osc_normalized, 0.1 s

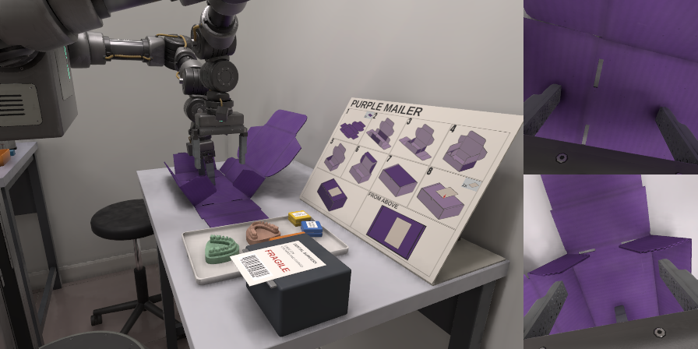R 456 -100 112, -1 3 -100, -100 0 1, 106. L 466 92 16, 9 0 -100, 0 -100 0, 110. Base. Camera 221 -893 330, 39 87 -29, 92 -40 0

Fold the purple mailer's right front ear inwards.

[0.000, 0.000, 0.000, 0.000, 0.000, 0.000, -1.00, 0.000, 0.000, 0.000, 0.000, 0.000, 0.000, -1.00, 0.000, 0.000, 0.000]
